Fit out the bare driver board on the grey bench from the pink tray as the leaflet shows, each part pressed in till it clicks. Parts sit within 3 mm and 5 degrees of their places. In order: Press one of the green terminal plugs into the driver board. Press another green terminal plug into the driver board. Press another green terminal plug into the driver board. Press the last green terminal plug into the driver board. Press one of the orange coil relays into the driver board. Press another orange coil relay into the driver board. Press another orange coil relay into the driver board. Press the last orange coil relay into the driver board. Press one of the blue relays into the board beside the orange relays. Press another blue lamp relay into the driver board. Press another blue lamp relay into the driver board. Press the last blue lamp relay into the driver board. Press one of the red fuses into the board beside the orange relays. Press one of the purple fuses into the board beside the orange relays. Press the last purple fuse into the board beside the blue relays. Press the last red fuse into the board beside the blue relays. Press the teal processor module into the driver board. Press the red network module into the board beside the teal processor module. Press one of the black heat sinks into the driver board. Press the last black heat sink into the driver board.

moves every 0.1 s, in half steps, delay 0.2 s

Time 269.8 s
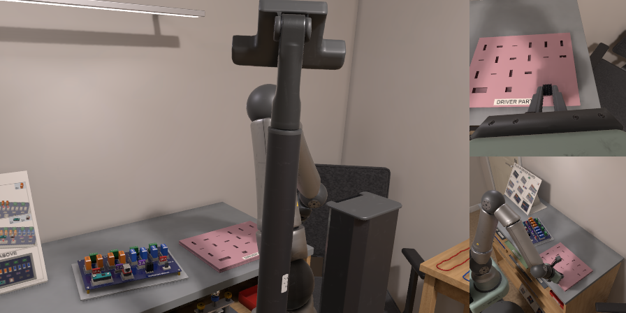C515 R536641564462581545576499566018e527529478

R461472478474504481500
R462472477476504479500
R459472474474504478500
R437478457465508473500
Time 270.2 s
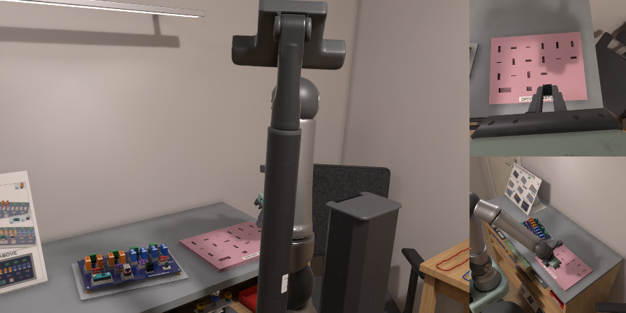C515 R527632558476592530577500564018e537527466

R412486441459510469500
R398494433466512472500
R395498430476512482500
R396500429480512487500
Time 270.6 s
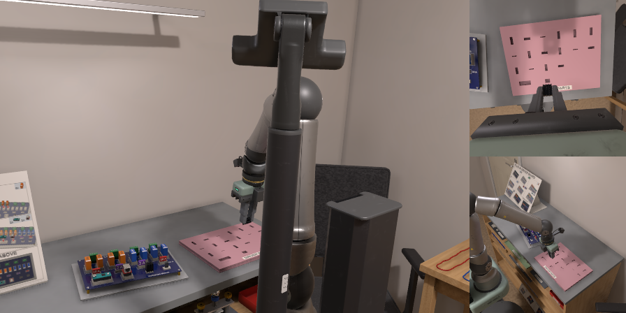C515 R511628548497600506581499559018e530527467

R395502430474512485500
R395502430456510475500
R395502430438510466500
R398504436428512463500
